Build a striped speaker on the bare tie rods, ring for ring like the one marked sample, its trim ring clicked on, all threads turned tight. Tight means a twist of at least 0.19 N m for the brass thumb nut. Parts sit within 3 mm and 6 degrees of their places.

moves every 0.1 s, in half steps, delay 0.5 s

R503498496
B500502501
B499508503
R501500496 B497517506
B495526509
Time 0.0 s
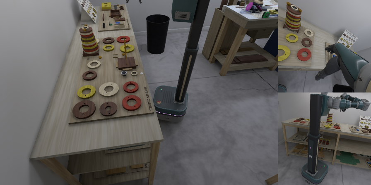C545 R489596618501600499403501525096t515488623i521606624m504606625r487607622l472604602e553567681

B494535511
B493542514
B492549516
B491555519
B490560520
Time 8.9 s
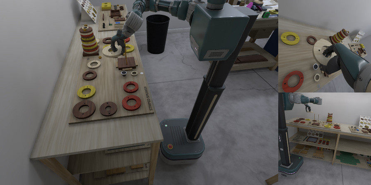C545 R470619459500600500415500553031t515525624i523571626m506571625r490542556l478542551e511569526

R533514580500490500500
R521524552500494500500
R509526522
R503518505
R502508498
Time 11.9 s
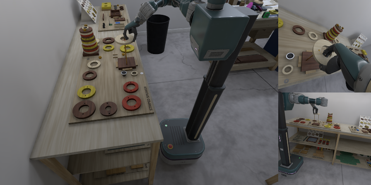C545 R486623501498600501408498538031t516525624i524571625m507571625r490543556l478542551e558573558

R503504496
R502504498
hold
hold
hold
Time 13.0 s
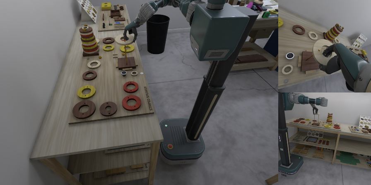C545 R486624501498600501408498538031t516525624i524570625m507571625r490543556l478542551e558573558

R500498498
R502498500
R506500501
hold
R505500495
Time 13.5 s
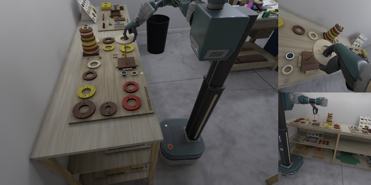C545 R486623501499600501408498538031t516525624i524570625m507571625r490543556l478542551e558573558

Rt503521494i499490498m498490496
R501502496
R502504498
R502502498
hold
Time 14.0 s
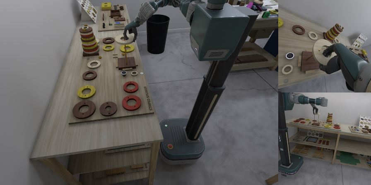C545 R486623501498600501408498538031t516525624i524570625m507571625r490543556l478542551e558573558

hold
R502526498
R502556498
R502576498
R502582498
R504586499
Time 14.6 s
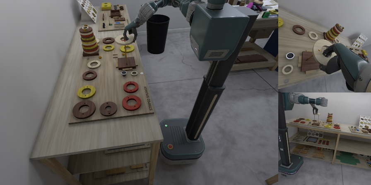C545 R486624501498600501408498538031t516525624i524571625m506571625r490543556l478542551e558573558

R504588499e486516496
R502588498e481516493
R502586498e479522491
R502576498e483522493
R504564499498500502500t502517495i499492498m500492497e489518494
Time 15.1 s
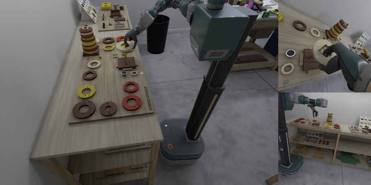C545 R486638501499600501408499538031t516525624i524571625m506571624r490543556l478542551e556577558

R503544496496500501500t501506499i500497499m500497499
R504530499494502499500t500499500i500501500m500501500
R502512498t500498500i500501500m500501500
Rt500498500i500502500m500502500
Rt500498500i500502500m500502500
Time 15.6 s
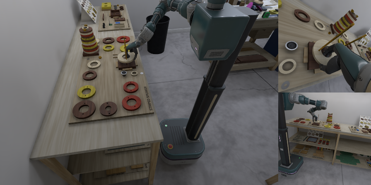C545 R486661501499600501408499538031t516525624i524571625m506571624r490543556l478542551e551582556

Rt500493500i500505500m500505500r500499501l500499501
Rt500490500i500506500m500507500r500500503l500500503
Rt500489500m500504500r500499504l501498505
Rt500494500r500497505l500499503
R502494498t500499500r500498506l501498505
R502470498t500502500r500500504
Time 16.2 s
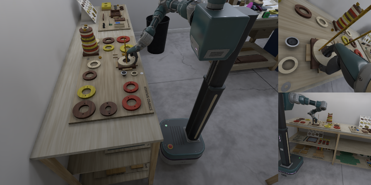C545 R486668501499600498408500539036t515523624i524574625m506574625r490543556l478542551e550584555

R502440498r500501503l501499503
R502414498r500500502l500500502
R502402498
R502398500
R502398498
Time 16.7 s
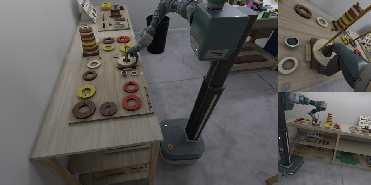C545 R486668501499600498408500539053t515512624i524579625m506580625r490540562l478540556e550584555

R502398498
R502400498
R502400498
R502402498
R502416498
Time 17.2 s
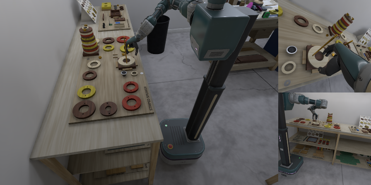C545 R486646501499600498408500539051t515514624i524579625m506580625r490541566l478539560e557578558

R502436498
R502464498502500498500e500488498
R501486496e502490502
hold
hold
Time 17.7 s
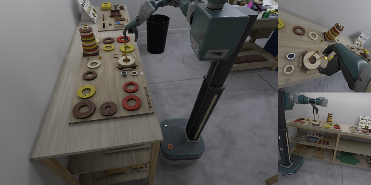C545 R486620501499600497408500539051t515514624i524579625m506580625r490541566l478539560e560573559

hold
B502501503
B504501505
B503501505
hold
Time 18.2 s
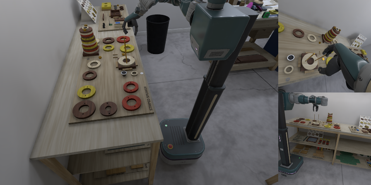C545 R486611501499600498408500539051t515514624i524579625m506580625r490541566l478539560e559571558

hold
hold
hold
hold
hold
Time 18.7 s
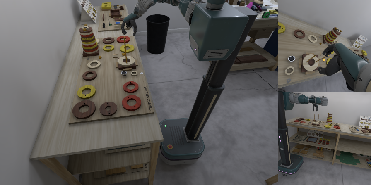C545 R484612499500600498407500538051t515514624i524579625m506580625r490541566l478539560e556571558

hold
hold
R499498532t500501500i500499500
R494500568500498500500
R493506600500498500500
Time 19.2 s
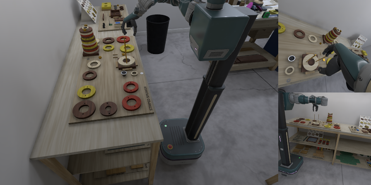C545 R484611500499600498407500538051t515514624i524579625m506580625r490541566l478539560e556571558

R491512614500498500500
R488522622502498500500
R488532620502496500500
R489544614
R490554610500498502500
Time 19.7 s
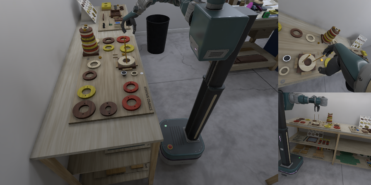C545 R483612509500600498407500537050t515515624i524579625m506580625r490541566l478539560e562572559

R490560608502498502500
R490562608502498500500
R490564608502496500500
R489564605
R489564605500498500500
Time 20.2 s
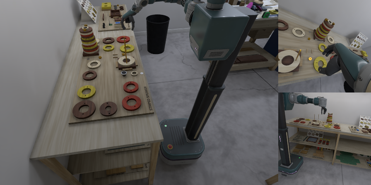C545 R480620541500600498406501535049t515515624i524579625m506580625r490541566l478539560e580573561

R489564605500498500500
R489564605502496502500
R491564604
R489564601502498500500
R489564591502498500500
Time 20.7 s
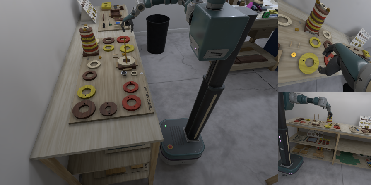C545 R477637570500600499405500532049t515515624i524579625m506580625r490541566l478539560e582573561

R491562563
R497554532e441526487
R501532508
R500508498
hold
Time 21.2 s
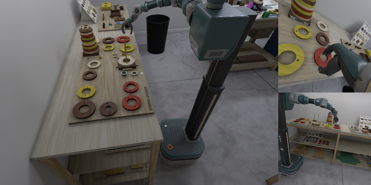C545 R474654599501600500405501530049t515515624i524579625m506580625r490541566l478539560e569575560

hold
hold
hold
R503496492
R503494490
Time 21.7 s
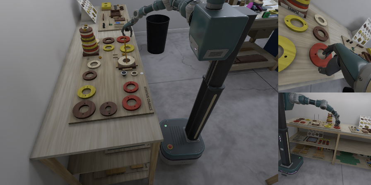C545 R473664607500600500404500529049t515515624i524579625m506580625r490541566l478539560e557580558

hold
hold
hold
R503514496
R505530497
R505534495
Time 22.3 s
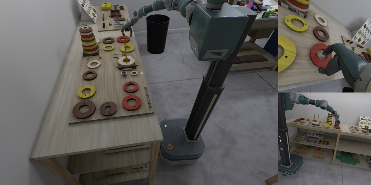C545 R473664606500600500404500529049t515515624i524579625m506580625r490541566l478539560e557580558

R505528497t500503500i500497500m500498500
R503524496t500508500i500492500m500492500
R503522494498500500500t500501500i500499500m500498500
R503514494t500510499i500495500m500496500r500500499l501500499
Rt501522495i499490498m500491498r500500497l501500497
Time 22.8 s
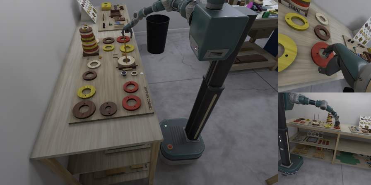C545 R474668606500600500404500529049t515515624i524579625m506580625r490541566l478539560e556581557

Rt503536488i498483496m500484495
Rt503532488i498481495m500485495r500500497
Rt503533487i498478494m499482494r500500497l501500497
hold
R507496495m499482494r500500497
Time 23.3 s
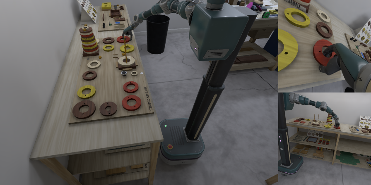C545 R474673606500600500404500529037t515522624i524574625m506574625r490541565l479539559e553585556

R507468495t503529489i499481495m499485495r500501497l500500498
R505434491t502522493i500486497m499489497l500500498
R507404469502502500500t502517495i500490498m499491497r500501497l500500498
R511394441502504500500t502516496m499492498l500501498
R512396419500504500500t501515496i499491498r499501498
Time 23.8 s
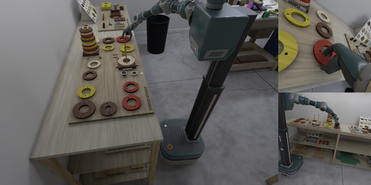C545 R473673606499600500404500529029t515527623i523572625m506571624r490541561l479539555e553586556

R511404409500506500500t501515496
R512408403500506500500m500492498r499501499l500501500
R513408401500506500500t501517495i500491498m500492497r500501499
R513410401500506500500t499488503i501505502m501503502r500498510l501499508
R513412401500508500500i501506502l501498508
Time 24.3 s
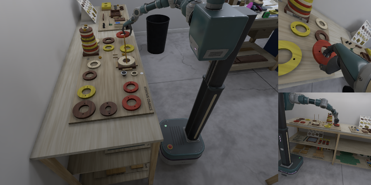C545 R475654598500600500405500531031t515526624i523571625m506572625r490542557l479540552e565577560

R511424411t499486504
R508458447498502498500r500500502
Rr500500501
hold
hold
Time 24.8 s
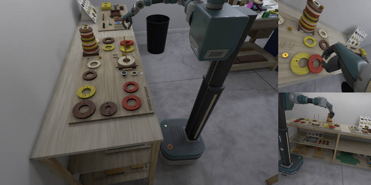C545 R477631573499600501407499536015t516535622i523565625m506565624r490541561l479540555e582574561

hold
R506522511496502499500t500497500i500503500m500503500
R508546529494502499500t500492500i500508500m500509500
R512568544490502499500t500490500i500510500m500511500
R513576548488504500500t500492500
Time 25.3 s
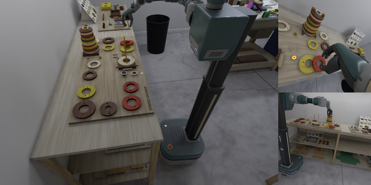C545 R478623565500600500408500538028t515525624i524568625m507568625r490540566l479539559e583573561

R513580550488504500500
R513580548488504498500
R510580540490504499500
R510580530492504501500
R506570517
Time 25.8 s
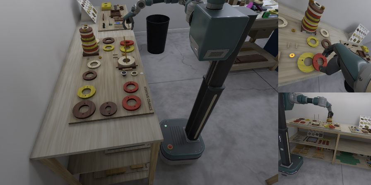C545 R480634571501600494408503539044t515518624i524577625m507577625r490540566l479539559e583573561

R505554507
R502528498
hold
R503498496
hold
